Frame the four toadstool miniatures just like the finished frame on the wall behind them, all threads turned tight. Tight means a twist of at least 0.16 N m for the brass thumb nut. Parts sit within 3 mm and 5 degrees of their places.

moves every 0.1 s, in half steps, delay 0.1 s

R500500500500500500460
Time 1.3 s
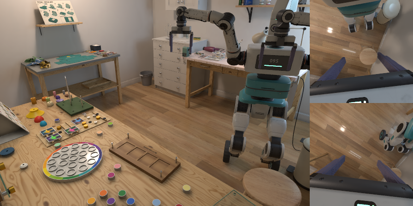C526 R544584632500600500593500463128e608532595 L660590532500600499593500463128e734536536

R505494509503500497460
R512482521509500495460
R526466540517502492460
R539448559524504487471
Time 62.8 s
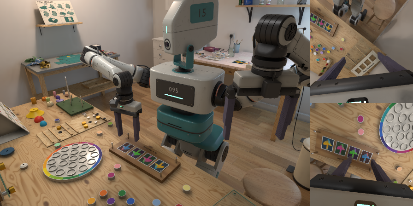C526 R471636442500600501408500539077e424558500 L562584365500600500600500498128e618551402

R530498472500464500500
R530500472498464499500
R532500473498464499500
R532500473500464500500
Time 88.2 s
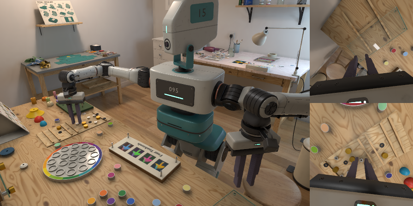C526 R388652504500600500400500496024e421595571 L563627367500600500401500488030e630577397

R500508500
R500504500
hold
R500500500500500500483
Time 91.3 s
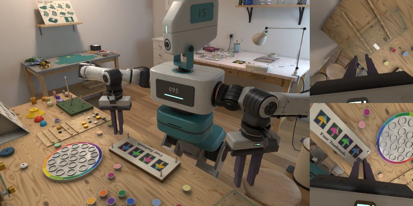C526 R463636448499600500400499508013e413579507 L563627367500600500401500488030e630577397

R591500445501502498500
R592500447500504500500
R594500448498504499500
R594500448
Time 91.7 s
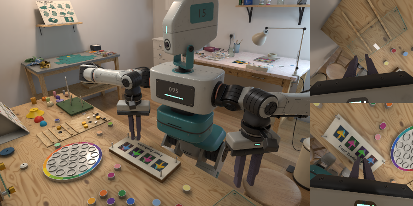C526 R482636438499600501400499510013e424575485 L563627367500600500401500488030e630577397

R593500450498502499500e567482425
R595500451498504499500
R595500451498504499500
R592504452498504499500
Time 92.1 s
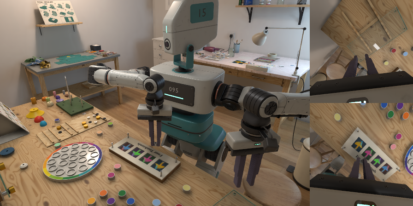C526 R503636427499600501401499512013e441572468 L563627367500600500401500488030e630577397

R581510458
R566516466498502499500
R541520477
R521520488
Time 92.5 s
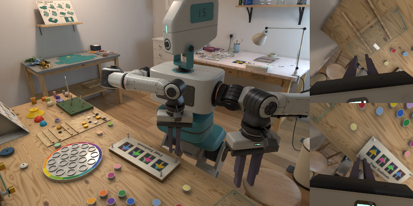C526 R518639420499600501401499514013e455573460 L563627367500600500401500488030e630577397

R509512495
hold
hold
R497500501
R497504501
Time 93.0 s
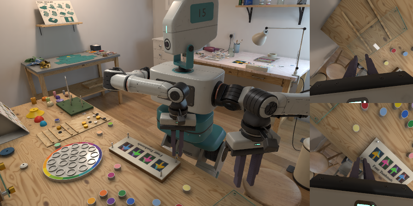C526 R519641419500600500401500514013e455574459 L563627367500600500401500488030e630577397

R497510503
R498512504
R499510502
R500510500
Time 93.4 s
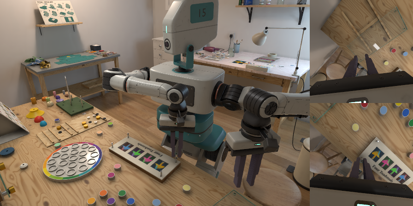C526 R518643420500600500401500514013e455575459 L563627367500600500401500488030e630577397

R500510500
R500510500
R500510500
R500510500
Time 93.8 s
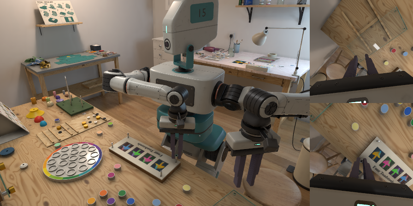C526 R518645420500600500401500514013e454576459 L563627367500600500401500488030e630577397

R500512500
R500500500
hold
hold
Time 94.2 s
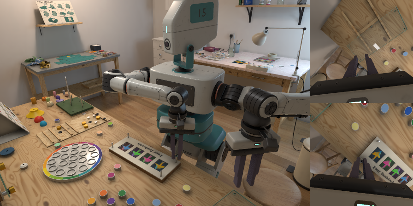C526 R518645420500600500401500514013e454576459 L563627367500600500401500488030e630577397

hold
hold
hold
R500500500500500500510
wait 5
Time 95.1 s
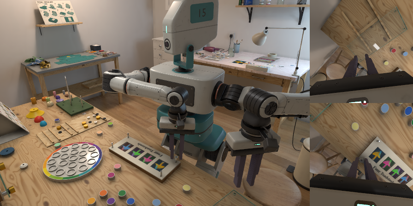C526 R518645420500600500401500514023e454576459 L563627367500600500401500488030e630577397

hold
R500488500
R497472501
R476462509
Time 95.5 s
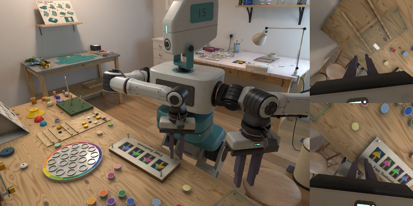C526 R518642420500600500401500514023e454575460 L563627367500600500401500488030e630577397

R448460523
R424472536501502498500
R410488543
R405496545
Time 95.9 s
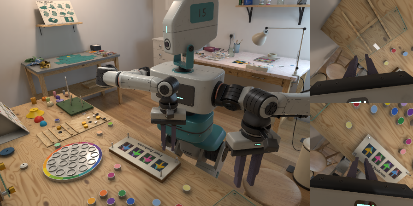C526 R503636427501600499401501515023e440572469 L563627367500600500401500488030e630577397

R407500545
R406502547
R406500547
R406500547
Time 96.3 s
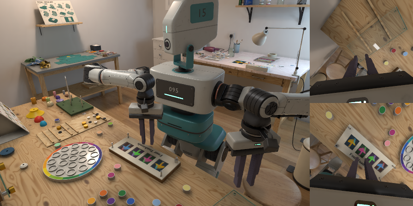C526 R481636437501600499401501515023e424575486 L563627367499600500401499488030e630577397

R408500548
R409500551
R410500553502502501500
R411502556
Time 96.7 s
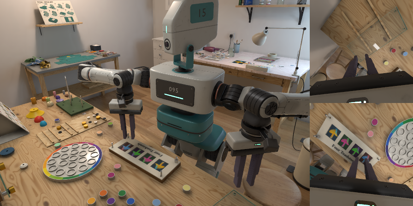C526 R463636447501600500401501515023e413579506 L563627367499600500401499488030e630577397

R413502557
R415500560e484514598
R416500563e492512600
R421500567
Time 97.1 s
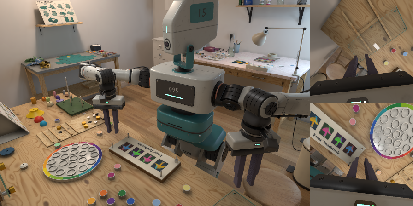C526 R444636460501600500401501516023e409583528 L563627367499600500401499488030e630577397

R424500571
R428500577
R434500582502502501500
R443500586
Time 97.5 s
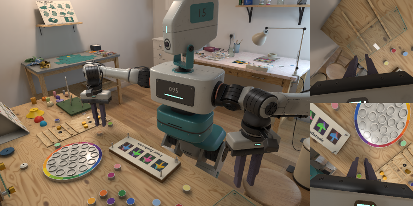C526 R427636476501600500401501516023e412588550 L563627367500600500401500488030e630577397

R452502590
R460508594
R466518594
R474532576
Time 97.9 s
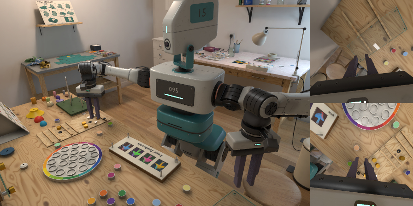C526 R417637497501600500401501516023e421594571 L563627367499600500401499488030e630577397

R482546553
R489544528500502500500
R497534512
R499518502
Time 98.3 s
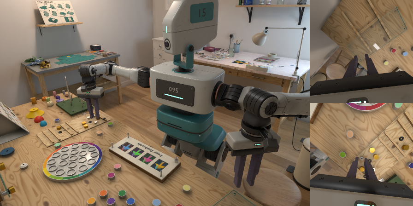C526 R413646507501600500401501517023e428596579 L563627367500600500401500488030e630577397

hold
R500500500
hold
R500500500
R500506500
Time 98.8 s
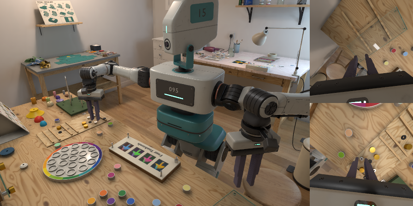C526 R413648507501600500401501517023e428596579 L563627367500600500401500488030e630577397

R498512499
R498518499
R500522500
R500518500
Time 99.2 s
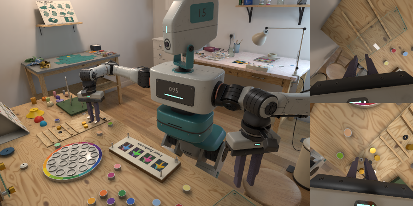C526 R413652507501600500401501517023e428596580 L563627367500600500401500488030e630577397

R500514500
R501508498
R501504498
hold
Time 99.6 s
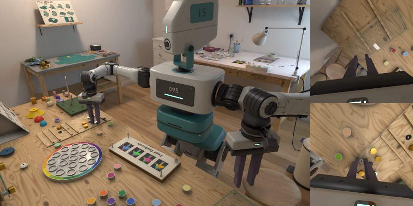C526 R413654507501600500401501517023e428596580 L563627367500600500401500488030e630577397

hold
R500500500500500500484
hold
hold
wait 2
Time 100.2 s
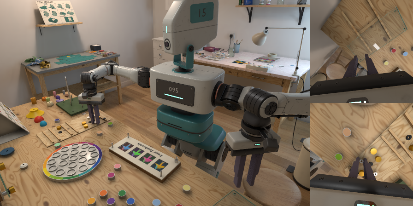C526 R413654507501600500401501517013e428596580 L563627367500600500401500488030e630577397

hold
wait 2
R500484500
R501464498
R503442488500506500500
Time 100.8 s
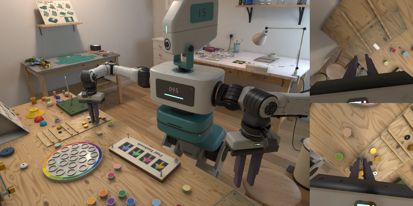C526 R414648507501600500402501518013e428596580 L563627367500600500401500488030e630577397

R506426472502512501500
R512436444502514501500
R518458416500514500500
R526480404500516500500e451474410
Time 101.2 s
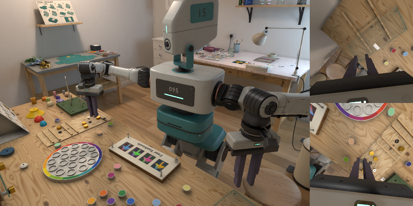C526 R417636492500600500404500528013e418593566 L563627367500600500401500488030e630577397

R538494403500516500500e458470408
R549498408498516499500e468472411
R558502412498516499500
R565502415498516499500
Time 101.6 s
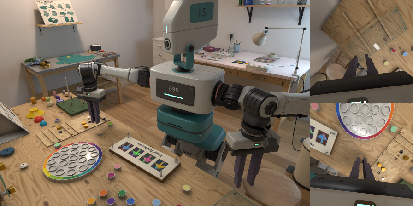C526 R426636474500600501408500539013e411587545 L563627367500600500401500488030e630577397

R568500419498516499500
R570500420498516499500
R572500423498516499500e504478399
R574500424500516500500e512474402
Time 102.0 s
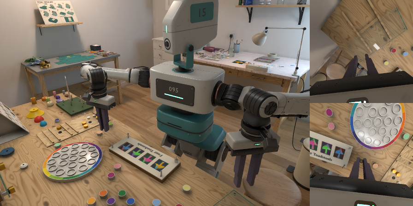C526 R442636457500600501413500550013e409582522 L563627367500600500401500488030e630577397

R573500426498516499500
R575500427498516499500
R575500427498516499500
R577500427498514499500
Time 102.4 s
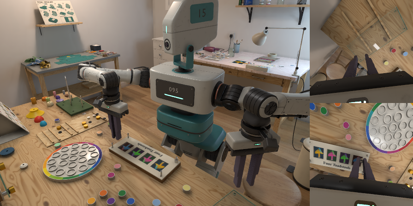C526 R459636440500600501420500560013e415578500 L563627367500600500401500488030e630577397

R577500427498514499500
R577500427497516501500
R577500427499516502500
R579498428498516499500
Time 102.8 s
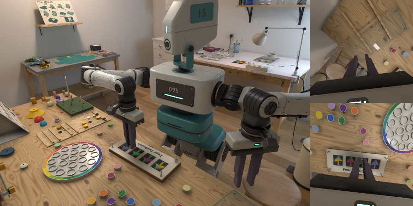C526 R479636422500600501429499570013e428575480 L563627367500600500401500488030e630577397

R578500430498516499500
R576502429498516499500
R575504431498514499500
R567510440497512501500
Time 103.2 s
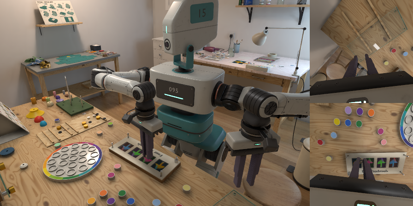C526 R496637407500600501438499578013e445575465 L563627367500600500401500488030e630577397

R553516452497512501500
R532522468498508499500
R514522484498504499500
R504514495
